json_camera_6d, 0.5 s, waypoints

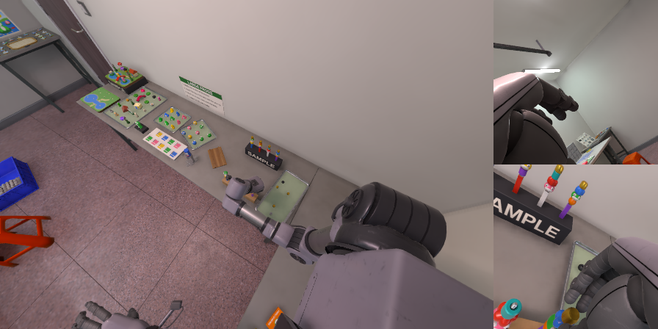R 32 126 874, 0 51 86, 78 -54 32, 20, tips 15 29 124, 22 65 125, 5 65 125, -11 40 66, -27 37 59. L -378 407 457, -77 14 63, 58 56 59, 96, tips 15 12 123, 26 -105 124, 5 -106 125, -16 -106 122, -40 -102 103. Base. Camera 983, 0 -50 -87
{"right": {"position": [0.032, 0.126, 0.874], "rotation": [-0.628, -0.670, 0.396, 0.778, -0.542, 0.317], "gripper": 0.020, "thumb": [0.015, 0.029, 0.124], "index": [0.022, 0.065, 0.125], "middle": [0.005, 0.065, 0.125], "ring": [-0.011, 0.040, 0.066], "little": [-0.027, 0.037, 0.059]}, "left": {"position": [-0.378, 0.407, 0.457], "rotation": [0.268, -0.820, 0.506, 0.581, 0.557, 0.594], "gripper": 0.096, "thumb": [0.015, 0.012, 0.123], "index": [0.026, -0.105, 0.124], "middle": [0.005, -0.106, 0.125], "ring": [-0.016, -0.106, 0.122], "little": [-0.040, -0.102, 0.103]}, "base": [0.000, 0.000, 0.000]}

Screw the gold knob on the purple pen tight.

{"right": {"position": [0.035, 0.128, 0.873], "rotation": [-0.986, 0.144, -0.086, -0.167, -0.851, 0.498], "gripper": 0.020, "thumb": [0.015, 0.029, 0.124], "index": [0.022, 0.065, 0.125], "middle": [0.005, 0.065, 0.125], "ring": [-0.012, 0.040, 0.065], "little": [-0.027, 0.037, 0.059]}, "left": {"position": [-0.377, 0.408, 0.457], "rotation": [0.268, -0.819, 0.507, 0.581, 0.557, 0.593], "gripper": 0.096, "thumb": [0.015, 0.012, 0.123], "index": [0.026, -0.105, 0.124], "middle": [0.005, -0.106, 0.125], "ring": [-0.016, -0.106, 0.122], "little": [-0.040, -0.102, 0.103]}, "base": [0.000, 0.000, 0.000]}
